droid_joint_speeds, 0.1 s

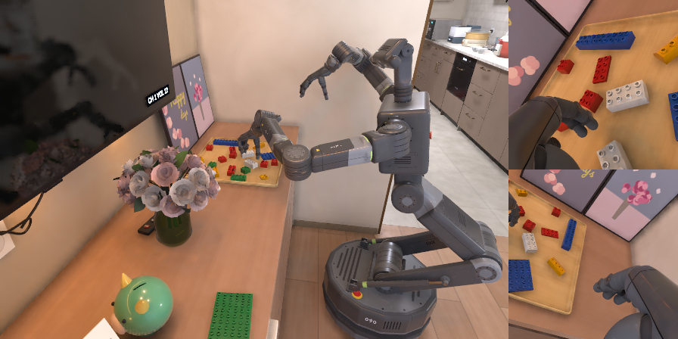R joints 135 41 -83 118 -90 96 -103, 439 -120 296, 0 0 -100, 100 0 0, 96, tips 15 -12 123, 21 106 124, 4 106 125, -13 107 122, -28 104 102. L joints 87 34 -69 86 59 -69 30, 648 128 67, 0 0 -100, -94 35 0, 77, tips 15 -1 124, 24 -93 126, 6 -93 125, -10 -40 66, -22 -39 60. Torso joints 161. Base. Camera 64 1314 692, 38 -80 -47, -90 -43 0

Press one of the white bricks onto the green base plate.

[0.00, 0.00, 0.00, 0.00, 0.00, 0.00, 0.00, 0.00, 0.000, 0.000, 0.000, 0.000, 0.000, 0.000, 0.000, 0.000, 0.000, 0.000, 0.000, 0.000, 0.000, 0.000, 0.000, -0.13, 0.01, -0.03, 0.00, -0.10, 0.11, 0.02, 0.19, 0.000, 0.000, 0.000, 0.000, 0.000, 0.000, 0.000, 0.000, 0.000, 0.000, 0.000, 0.000, 0.000, 0.000, 0.000, 0.000, 0.000, 0.000, 0.00]
